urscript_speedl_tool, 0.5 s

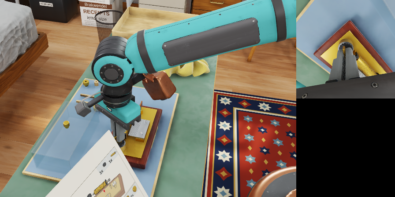R -62 573 529, 0 100 0, -74 0 67, 3. Camera 662, 1 65 76, 100 -2 0

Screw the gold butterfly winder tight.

speedl(in_tool([0.000, 0.000, 0.000, -0.02, 0.01, 0.86]), a=5)
rq_move(255)
